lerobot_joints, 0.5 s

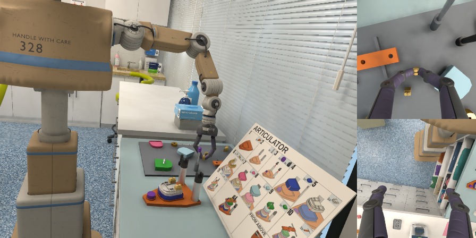R joints 142 28 -98 117 -84 48 88, 285 -196 424, 0 0 -100, 0 100 0, 126, tips 0 -74 146, 0 74 147. L joints 38 96 -91 90 -25 8 162, 197 616 31, 20 -6 -98, -28 -96 0, 5, tips 0 10 145, 0 -12 146. Torso joints 674. Base. Camera 1106 102 509, -88 36 -30, 33 93 15
{"right_j1.pos": 142.2, "right_j2.pos": 28.1, "right_j3.pos": -98.1, "right_j4.pos": 117.0, "right_j5.pos": -84.4, "right_j6.pos": 48.5, "right_j7.pos": 88.0, "right_grip.pos": 100, "right_thumb_x.pos": 0.0, "right_thumb_y.pos": -74.4, "right_thumb_z.pos": 146.1, "right_index_x.pos": 0.0, "right_index_y.pos": 73.6, "right_index_z.pos": 146.7, "left_j1.pos": 37.6, "left_j2.pos": 95.8, "left_j3.pos": -91.2, "left_j4.pos": 90.0, "left_j5.pos": -25.0, "left_j6.pos": 8.3, "left_j7.pos": 161.8, "left_grip.pos": 4, "left_thumb_x.pos": 0.0, "left_thumb_y.pos": 10.2, "left_thumb_z.pos": 145.0, "left_index_x.pos": 0.0, "left_index_y.pos": -11.7, "left_index_z.pos": 145.9, "t1.pos": 673.9, "forward.pos": 0.0, "left.pos": 0.0, "turn_left.pos": 0.0}

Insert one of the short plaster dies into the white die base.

{"right_j1.pos": 142.2, "right_j2.pos": 28.1, "right_j3.pos": -98.1, "right_j4.pos": 116.9, "right_j5.pos": -84.4, "right_j6.pos": 48.5, "right_j7.pos": 87.9, "right_grip.pos": 100, "right_thumb_x.pos": 0.0, "right_thumb_y.pos": -74.4, "right_thumb_z.pos": 146.1, "right_index_x.pos": 0.0, "right_index_y.pos": 73.6, "right_index_z.pos": 146.8, "left_j1.pos": 46.4, "left_j2.pos": 103.8, "left_j3.pos": -79.0, "left_j4.pos": 101.1, "left_j5.pos": -45.7, "left_j6.pos": 7.8, "left_j7.pos": 158.6, "left_grip.pos": 0, "left_thumb_x.pos": 0.0, "left_thumb_y.pos": -12.2, "left_thumb_z.pos": 132.5, "left_index_x.pos": 0.0, "left_index_y.pos": 22.3, "left_index_z.pos": 124.9, "t1.pos": 673.9, "forward.pos": 0.0, "left.pos": 0.0, "turn_left.pos": 0.0}
